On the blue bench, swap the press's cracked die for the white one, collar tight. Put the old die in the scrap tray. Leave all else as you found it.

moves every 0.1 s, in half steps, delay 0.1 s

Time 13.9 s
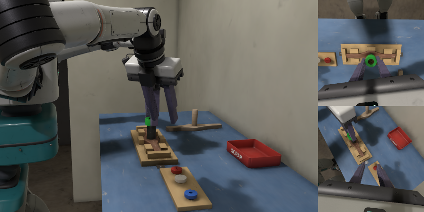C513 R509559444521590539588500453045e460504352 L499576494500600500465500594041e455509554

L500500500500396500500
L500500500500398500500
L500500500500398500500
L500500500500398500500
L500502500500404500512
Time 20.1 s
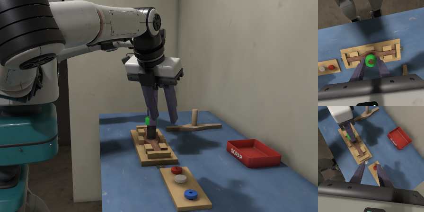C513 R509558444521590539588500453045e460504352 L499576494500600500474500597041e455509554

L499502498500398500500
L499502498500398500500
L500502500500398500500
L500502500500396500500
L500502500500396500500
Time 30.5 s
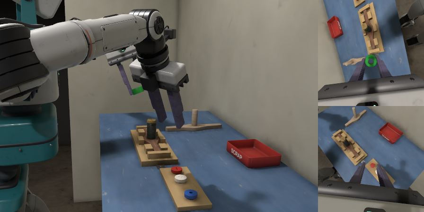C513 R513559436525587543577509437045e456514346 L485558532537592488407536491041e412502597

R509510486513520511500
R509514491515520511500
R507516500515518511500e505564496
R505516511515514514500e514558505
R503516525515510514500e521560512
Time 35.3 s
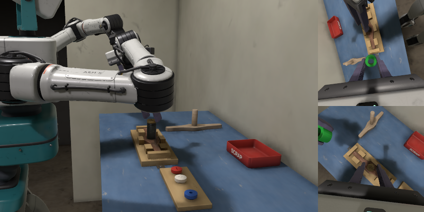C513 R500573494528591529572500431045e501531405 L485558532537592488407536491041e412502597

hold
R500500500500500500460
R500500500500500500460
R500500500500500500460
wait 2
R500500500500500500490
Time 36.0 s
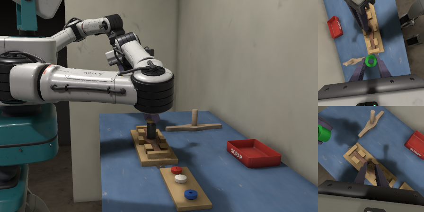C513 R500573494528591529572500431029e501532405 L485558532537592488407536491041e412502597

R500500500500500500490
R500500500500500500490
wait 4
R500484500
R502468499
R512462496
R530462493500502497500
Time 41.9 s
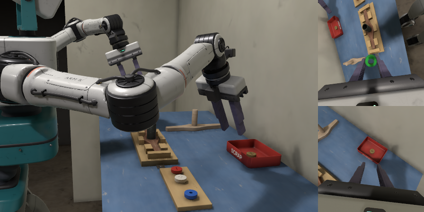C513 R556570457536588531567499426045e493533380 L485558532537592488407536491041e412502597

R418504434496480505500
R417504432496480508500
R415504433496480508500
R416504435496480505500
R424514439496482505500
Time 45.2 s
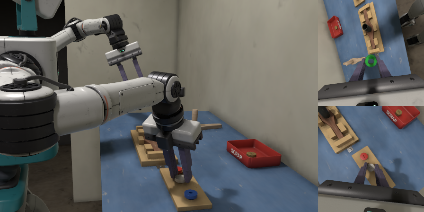C513 R520592429521592534585500448029e460532347 L485558532537592488407536491041e412502597

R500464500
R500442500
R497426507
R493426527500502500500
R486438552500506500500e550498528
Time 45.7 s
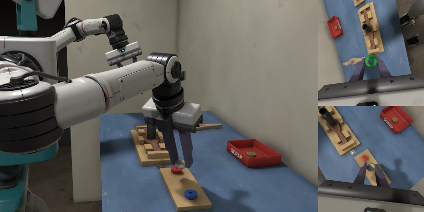C513 R520580429521592534585500448030e461531347 L485558532537592488407536491041e412502597

R479458577498508501500e565498539
R472476591500508500500e571498550
R471486597500508500500 L500500500
R471488597500508500500
R470488598503508500500
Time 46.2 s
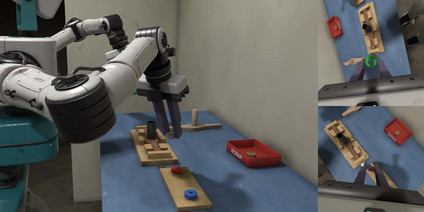C513 R514570450523592532581500442029e478531360 L485558532537592488407536491041e412502597

R470488598503508500500
R471486597500510500500
R471486597500510500500
R471486597502508499500
R471490590502508499500
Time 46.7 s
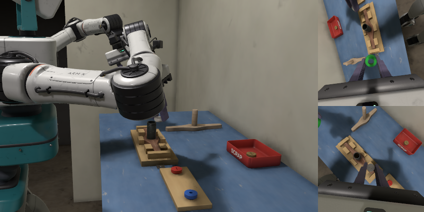C513 R506566475525592530576500436029e497528387 L485558532537592489407536491041e412502596

R478504572502508499500e519488578
R486518549e509498550
R493528525e502506520
R497532507501500502500e500512500
R498518501e500514497
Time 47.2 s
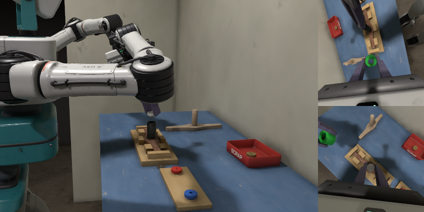C513 R500569494528592528572499431029e501526406 L485558532537592488407536491041e412502597

Re500504500
hold
hold
hold
R500506497
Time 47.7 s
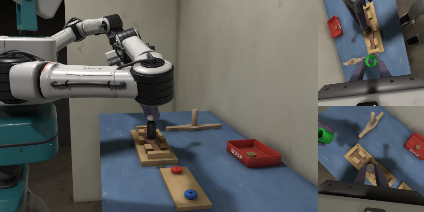C513 R500571495527592529572500431029e501528405 L485558532537592488407536491041e412502597

R500514497
R500516497
R500512500
R500508500
hold
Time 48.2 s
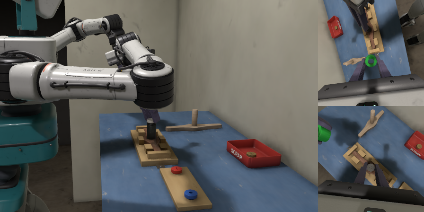C513 R500574494527592529572500431029e501529405 L485558532537592488407536491041e412502597

hold
R500502500500500500516
hold
hold
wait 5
R500484500
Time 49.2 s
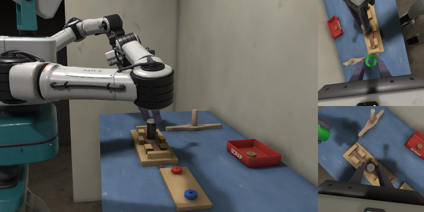C513 R500574494527592529572500431045e501530405 L485558532537592488407536491041e412502597

R502468496
R505458479500498500500
R507456458500494500500 L500500497
R510466431502490499500 L506502484501498504500
R514480413502486499500 L511506467503496510500
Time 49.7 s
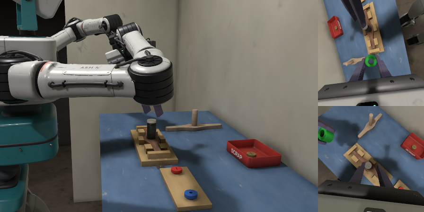C513 R501567491527592529573500432045e500526400 L485558532537592488407536491041e412502597

R517490404502484499500 L521510443504492516500
R517490404502486499500 L527512424504488522500
R515488405502486499500 L530512412506486525500
R515488405500486500500 L532514408506486525500
R515488411500486500500 L532514408506486525500
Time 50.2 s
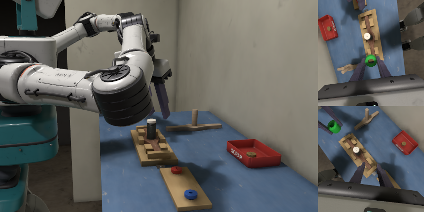C513 R505561464524590535582500443045e488529371 L491560515521598494403520484041e433496579

R513490419502486499500 L529514413505486524500
R510492439502490499500 L523522432503488518500
R508494460500494500500 L516530454503492510500
R504498482 L509534479501496504500
R501500494 L504534495
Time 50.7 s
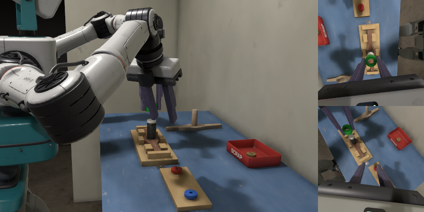C513 R509559445521590539588500453045e471529354 L498566494501600500404501473041e451498553

L500520500
L500506500
hold
hold
L500508500
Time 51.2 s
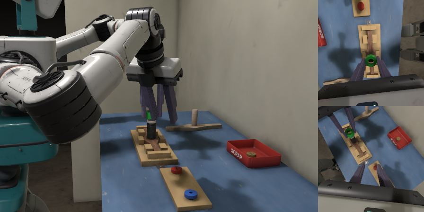C513 R509559444521590539588500453045e471529354 L499570493501600500404501472041e452500552

L500514500
L500518500
L500518500
L500516500
L501514502
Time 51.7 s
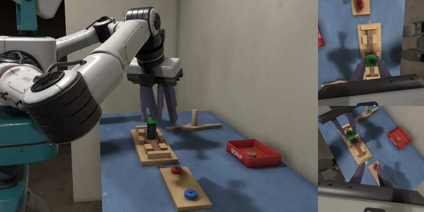C513 R509559444521590539588500453045e471529354 L499574493501600500404501472041e453501552

L500512500
hold
hold
L501510502
L502508503
L502506503
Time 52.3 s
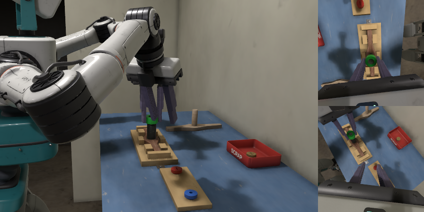C513 R508559444521590539588500453045e471529354 L499575493501600501404501472041e453501552

L501506504
hold
L497504502
hold
L496498498
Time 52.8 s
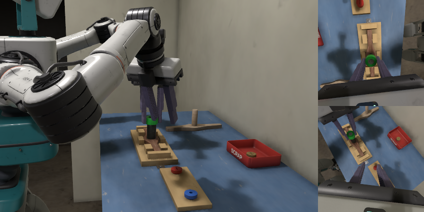C513 R509559444521590539588500453045e471529354 L499576494501600500404501472041e453502553

L498500497
hold
L499500496
L499500496500500503500
L501500494
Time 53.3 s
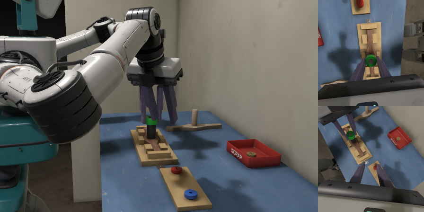C513 R509559444521590539588500453045e471529354 L499575494501600500404501472041e453502553

L500500497
L502500499
hold
L503500500
hold
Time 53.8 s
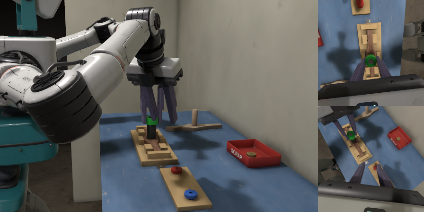C513 R509559444521590539588500453045e471529354 L499575493500600500404500472041e453502552

L500500500
hold
L498502501
L498504501
L500504500
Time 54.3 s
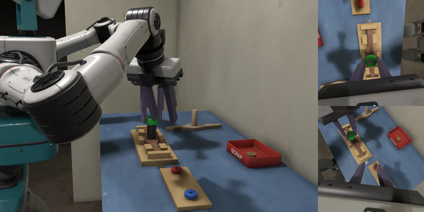C513 R509559444521590539588500453045e471529354 L499576494500600500404500472041e453502553

hold
hold
L500504500500546500500
L500504500500590500500
L500504500501604502500
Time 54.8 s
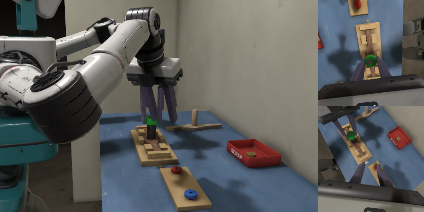C513 R509559444521590539588500453045e471529354 L499576494500600500401500486041e453503553

L500504500500606500500
L497504500500608500500
L497504500502608499500
L500504500500606500500
L500504500501606502500
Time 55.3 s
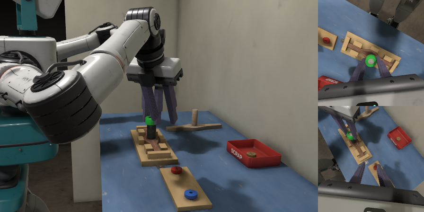C513 R509559444521590539588500453045e471529354 L499576493501600500435500576041e455508554

L498504501501606502500
L498504501500606500500
L498504501500608500500
L498504501500608500500
L498504501500606500500
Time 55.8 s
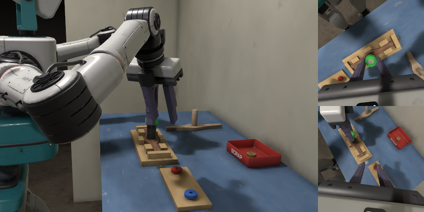C513 R509559444521590539588500453045e471529354 L499576493500600500530500595041e456512555

L498504501500606500500
L500504500500606500500
L500504500501606502500
L500504500500608500500
L498504501500608500500
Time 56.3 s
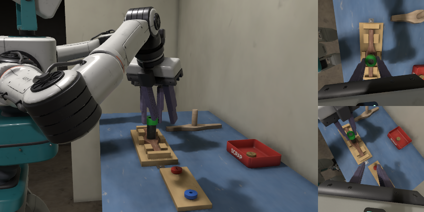C513 R509559444521590539588500453045e471529354 L499576493500600500597500525041e456515554

L500504500500606500500
L500504500500606500500
L500504500500606500500
L500504500500606500500
L500504500500606500500
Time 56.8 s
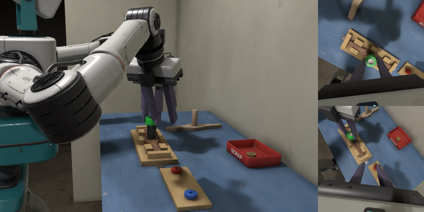C513 R509559444521590539588500453045e471529354 L499576493500600500579500439041e457518555

L500504500500608500500
L500504500500608500500
L500504500500606500500
L500504500500606500500
L500504500500600500512
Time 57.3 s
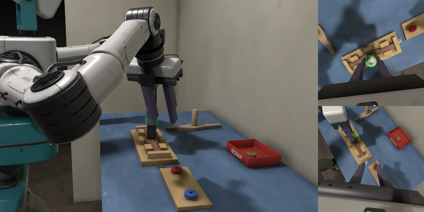C513 R509559444521590539588500453045e471529354 L499576494500600500480500402041e457520555

L500504500500566500500
L500504500500528500500
hold
L500500500500502500500
hold
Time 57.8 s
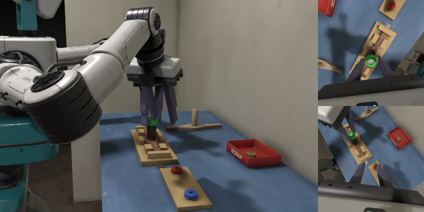C513 R509559444521590539588500453045e471529354 L499577494500600500435500424053e457521555

hold
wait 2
L500500500500456500500
L500500500500412500500
L500500500500398500500
L500500500500398500500e499488498
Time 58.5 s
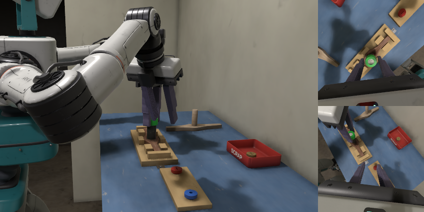C513 R509559444521590539588500453045e471529354 L499576494500600500463500407053e457520555

L499500498500398500500
L500500500500398500500
L500500500498396501500
L500500500498396501500
L500500500500398500500
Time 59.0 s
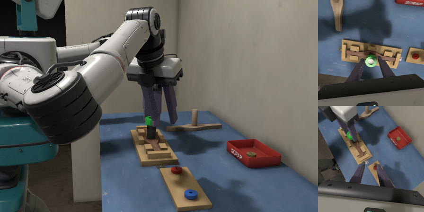C513 R509559444521590539588500453045e471529354 L499576494500600500557500418053e457518555

L500500500500398500500
L500500500500398500500
L500500500500396500500
L500500500500396500500
L500500500500398500500
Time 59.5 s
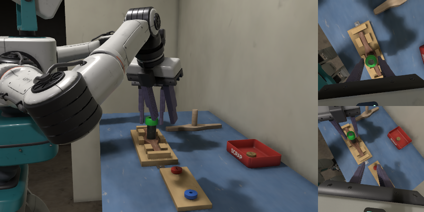C513 R509559444521590539588500453045e471529354 L499576494500600500600500493053e456516555

L500500500499398498500
L500500500500398500500
L500500500500398500500e498482497
L502500499500396500500
L500500500500396500500
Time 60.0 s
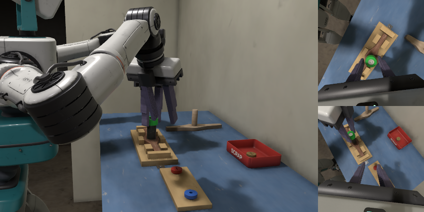C513 R509559444521590539588500453045e471529354 L499576494500600500552500585053e456513555

L500500500500398500500
L500500500500398500500
L499500498500398500500
L500500500500398500500
L500500500500404500460
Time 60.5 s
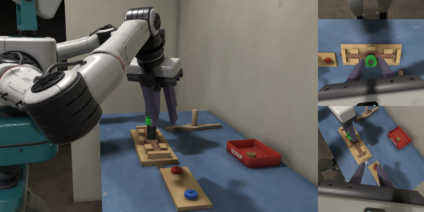C513 R509559444521590539588500453045e471529354 L499577493500600500457500590053e455509554

L500500500500436500460
L500500500500474500460
L500500500500494500500
L500500500500506500460
L500500500500544500490
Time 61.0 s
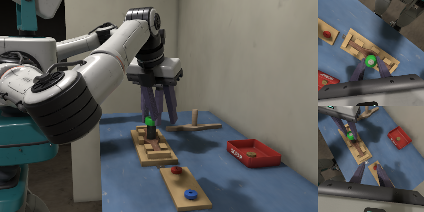C513 R509559444521590539588500453045e471529354 L499577493500600500419500559041e454507554

L500500500500584500490
L500500500500600500490
L500500500500602500500
L500500500500602500500
L500500500500602500500
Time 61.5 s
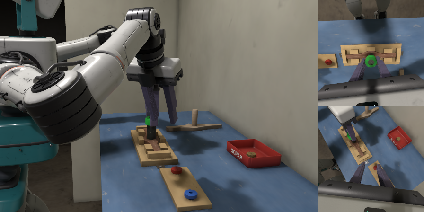C513 R509559444521590539588500453045e471529354 L499577493500600500479500598041e455510554

L500500500500604500500
L500500500500604500500
L500500500500602500500
L500500500500602500500
L500500500500604500500
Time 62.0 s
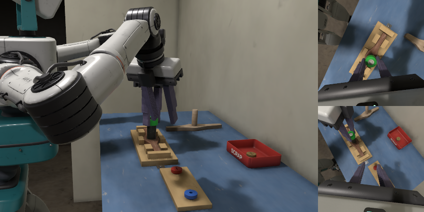C513 R509559444521590539588500453045e471529354 L499577494500600500570500571041e456514555

L500500500500604500500
L500500500500604500500
L500500500500602500500
L500500500500602500500
L500500500500604500500
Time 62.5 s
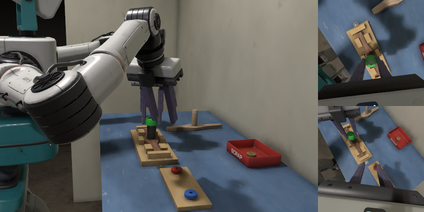C513 R509559444521590539588500453045e471529354 L499577494500600500598500480041e456517555

L500500500500604500500
L499500498500602500500
L499500498500602500500
L499500498500604500500
L498500501501604502500
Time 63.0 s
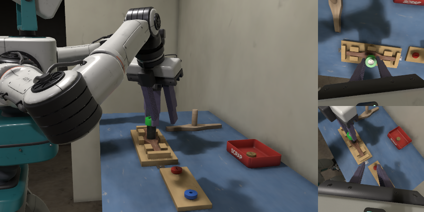C513 R509559444521590539588500453045e471529354 L499577493501600500537500407041e457519555

L498500501501602502500
L500500500500602500500
L499500498500596500512
L500500500501564502500
L500500500501528502500
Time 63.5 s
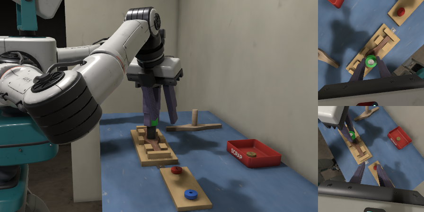C513 R509559444521590539588500453045e471529354 L499577494501600500444500417041e457521555

hold
hold
hold
hold
L500500500500456500500
L500500500499412498500
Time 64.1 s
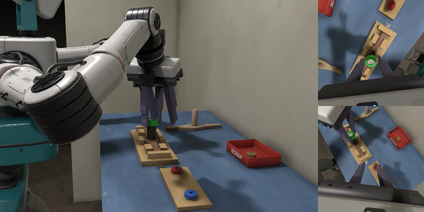C513 R509559444521590539588500453045e471529354 L499577493500600501434500424053e457521554

L500500500499398498500
L500500500498398501500e498488501
L500500500498396501500
L500500500500396500500
L500500500500398500500
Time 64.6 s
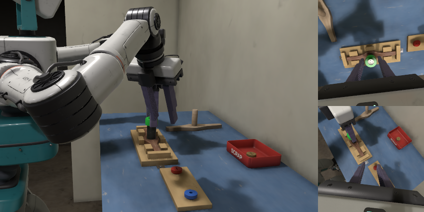C513 R509559444521590539588500453045e471529354 L499577494500600500531500405053e457518555

L500500500500398500500
L500500500500398500500
L500500500500398500500
L500500500500396500500
L500500500500396500500
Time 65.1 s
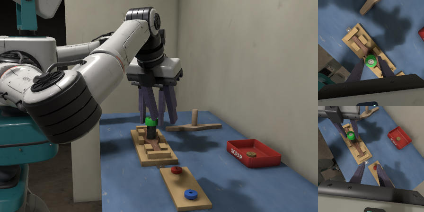C513 R509559444521590539588500453045e471529354 L499577494500600501596500474053e457517555

L499500498499398498500
L499500498499398498500
L500498500500398500500
L501500502500396500500
L500500500500396500500
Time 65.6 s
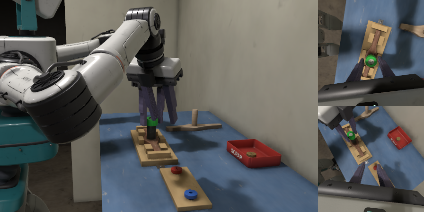C513 R509559444521590539588500453045e471529354 L499577493500600500581500559053e456514555

L500500500498398501500e496484501
L500500500500398500500
L500500500500398500500
L500500500500398500500
L500498500500396500500
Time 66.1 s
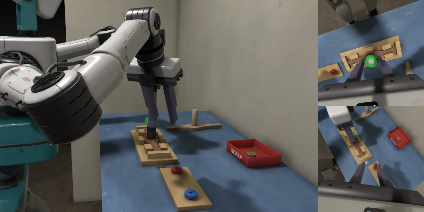C513 R509559444521590539588500453045e471529354 L499577493500600500485500599053e455511554

L500500500500396500500
L500500500500404500460
L500500500500438500460
L500500500500474500460
hold
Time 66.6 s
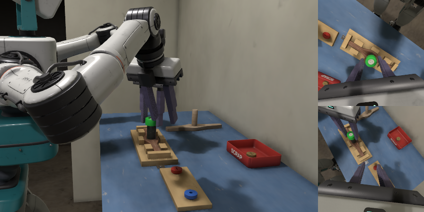C513 R509559444521590539588500453045e471529354 L499577494500600500420500560052e455508554

L500500500500506500460
L500500500500544500490
L500500500500584500490
L500500500500600500490
L500500500500602500500
